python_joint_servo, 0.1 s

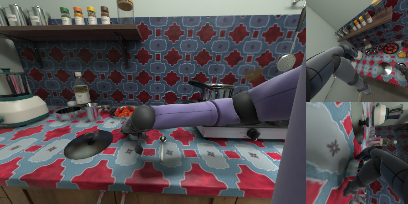R joints 48 41 -64 102 1 -73 23, 567 -275 22, 29 -60 -74, 90 43 0, 83, tips 17 -11 104, 26 92 107, 7 92 107. L joints 156 -23 -87 15 99 -105 40, 440 -68 652, 5 0 -100, -100 0 -5, 83, tips 17 11 104, 26 -92 107, 7 -92 107. Torso joints 324. Camera 226 -65 291, 70 -65 -30, -68 -73 0
right.servo_j([0.832, 0.707, -1.121, 1.778, 0.017, -1.268, 0.406])
right.gripper.move(0.083)
right.move_thumb(0.017, -0.011, 0.104)
right.move_index(0.026, 0.092, 0.107)
right.move_middle(0.007, 0.092, 0.107)
left.servo_j([2.717, -0.405, -1.523, 0.258, 1.731, -1.841, 0.692])
left.gripper.move(0.083)
left.move_thumb(0.017, 0.011, 0.104)
left.move_index(0.026, -0.092, 0.107)
left.move_middle(0.007, -0.092, 0.107)
torso.move(0.324)

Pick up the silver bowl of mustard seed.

right.gripper.move(0.078)
right.move_thumb(0.017, -0.007, 0.105)
right.move_index(0.026, 0.087, 0.107)
right.move_middle(0.007, 0.087, 0.107)
